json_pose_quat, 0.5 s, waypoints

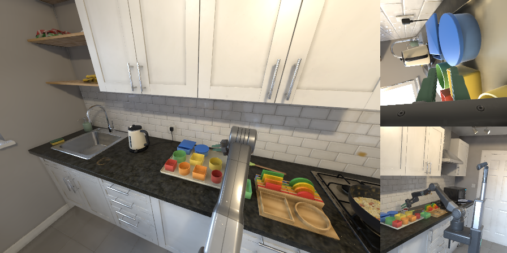R 780 72 136, 25 90 -36, -10 -34 -93, 20. Base. Camera -77 25 691, 88 25 -40, 27 -96 0
{"arm": {"position": [0.780, 0.072, 0.136], "rotation": [0.563, -0.815, 0.115, -0.075], "gripper": 0.020}, "base": [0.000, 0.000, 0.000]}

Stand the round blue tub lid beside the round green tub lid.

{"arm": {"position": [0.783, 0.082, 0.133], "rotation": [0.569, -0.812, 0.105, -0.076]}}
